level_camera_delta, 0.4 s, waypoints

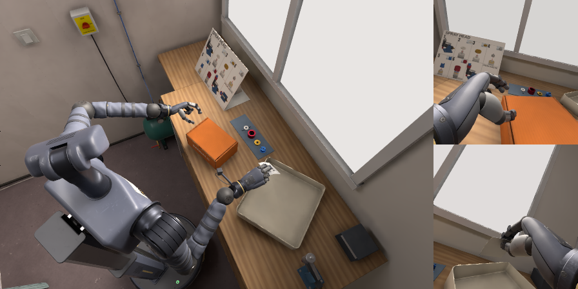R 196 1001 454, 65 56 51, 57 -81 16, 0, tips 14 45 124, 23 54 125, 6 59 123, -10 43 56, -22 42 51. L -130 1058 786, 74 60 -31, -53 24 -81, 51, tips 16 -14 124, 23 -79 126, 6 -79 125, -10 -41 66, -21 -39 59. Base. Camera 1223, -2 86 50, 100 2 0

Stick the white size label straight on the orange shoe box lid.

R395505593507494502501t502507498i499495498m500497499r500500500l501499501 Lt500500500i500500500m500500500r500500500l500500500 B500500500
